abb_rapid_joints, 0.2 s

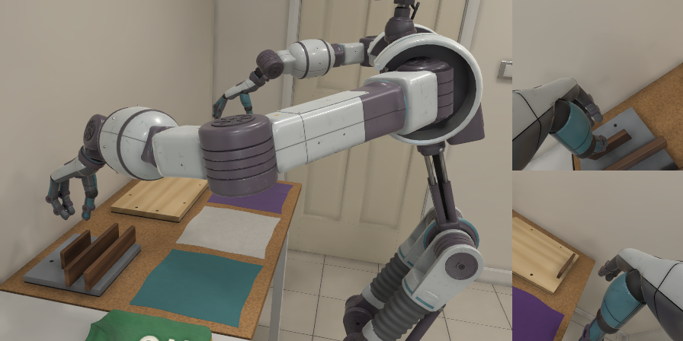R joints 90 85 -79 122 58 -55 48, 610 -427 220, 1 1 -100, 100 -2 1, 119, tips 21 -14 152, 30 130 154, 6 130 155. L joints 99 52 -92 90 57 -51 47, 837 295 144, -1 -1 -100, -100 6 1, 28, tips 21 -34 153, 30 -82 155, 6 -82 154. Torso joints 503. Base. Camera 209 1259 697, 17 -92 -36, -98 -20 6
T_ROB_R: MoveAbsJ [89.9,85.3,-78.6,122.3,57.7,-55.4,48.3], vmax, fine, tool0;
T_ROB_R: g_MoveTo 119.0;
T_ROB_R: Set_thumb [21.4,-13.6,151.9];
T_ROB_R: Set_index [29.9,129.6,153.6];
T_ROB_R: Set_middle [5.8,130.3,154.5];
T_ROB_L: MoveAbsJ [98.7,52.4,-91.6,90.4,57.2,-51.4,47.0], vmax, fine, tool0;
T_ROB_L: g_MoveTo 27.7;
T_ROB_L: Set_thumb [20.8,-33.7,153.3];
T_ROB_L: Set_index [30.0,-82.0,155.0];
T_ROB_L: Set_middle [5.9,-81.6,154.1];
Set_torso [503.1];
Set_base [0.0,0.0,0.0];

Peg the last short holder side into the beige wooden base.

T_ROB_R: MoveAbsJ [89.8,85.3,-78.7,122.2,57.7,-55.4,48.2], vmax, fine, tool0;
T_ROB_R: Set_thumb [21.2,-13.5,151.9];
T_ROB_R: Set_index [30.0,129.5,153.6];
T_ROB_R: Set_middle [5.7,130.2,154.5];
T_ROB_L: MoveAbsJ [97.3,52.7,-92.5,89.1,55.1,-49.6,48.8], vmax, fine, tool0;
T_ROB_L: Set_thumb [21.0,-33.7,153.4];
T_ROB_L: Set_index [30.1,-81.9,155.0];
Set_base [-0.1,-0.2,0.0];
